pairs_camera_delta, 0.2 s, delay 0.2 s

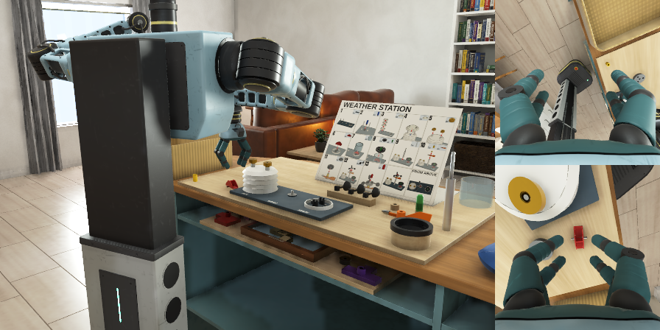R -46 -7 1465, 3 97 22, -93 10 -35, 38, tips 18 -27 131, 19 28 131, -19 27 131, -19 -27 131. L -354 -248 1500, 2 97 24, 94 -10 32, 94, tips 19 55 131, 19 -55 131, -19 -55 131, -19 55 131. Base. Camera 1292, -2 -97 -23

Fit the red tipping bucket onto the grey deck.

R: position x=-4 y=+25 z=+8 rotation rx=+0.5 ry=-1.9 rz=-0.3 grip=+1 thumb thumb_x=+0 thumb_y=+0 thumb_z=+0 index index_x=+0 index_y=+0 index_z=+0 middle middle_x=+0 middle_y=+0 middle_z=+0 ring ring_x=+0 ring_y=+1 ring_z=+0 | L: position x=+0 y=+0 z=+0 grip=+1 thumb thumb_x=+0 thumb_y=+1 thumb_z=+0 index index_x=+0 index_y=+0 index_z=-1 ring ring_x=+0 ring_y=+0 ring_z=+0 | base forward=+0 left=+0 turn_left=+0.0
